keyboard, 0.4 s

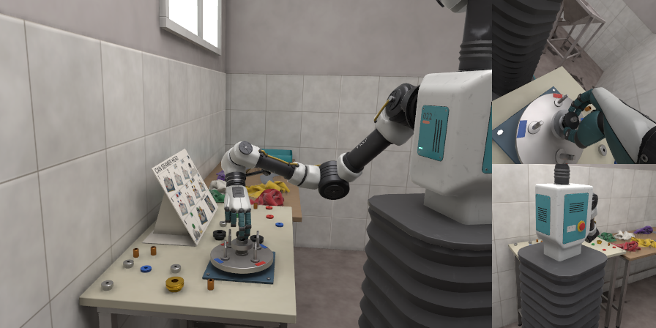R -1 421 1049, 0 100 -1, 14 -1 -99, 29, tips 16 24 124, 24 68 125, 6 69 125, -9 40 61, -21 39 55. Base. Camera 1379, 0 20 98, 100 -2 0

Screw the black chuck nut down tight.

> e39 x15 thumb -1 0 1 ring 0 0 -2 little -1 1 -2
